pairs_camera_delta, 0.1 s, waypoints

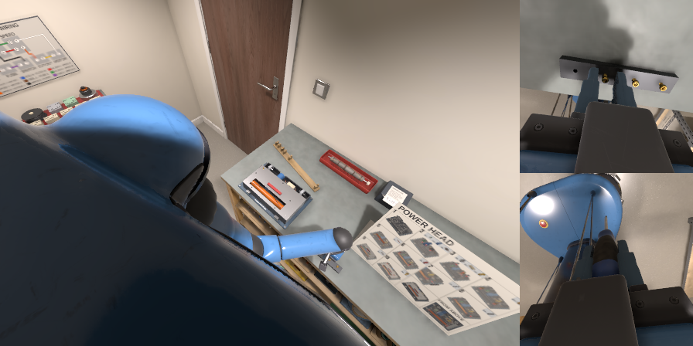R 234 642 689, 0 56 83, 66 63 -42, 30. L 275 349 821, 0 56 83, 71 58 -39, 22. Base. Head 44 56. Camera 1728, 0 -56 -83

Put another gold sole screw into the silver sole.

R: position x=+0 y=+0 z=+0 rotation rx=-0.4 ry=+0.2 rz=-0.1 grip=-30 | L: position x=+0 y=+0 z=+0 rotation rx=-0.5 ry=+0.0 rz=+0.0 grip=-22 | base forward=+0 left=+0 turn_left=+0.0 | head pan=-0.2 tilt=-0.7
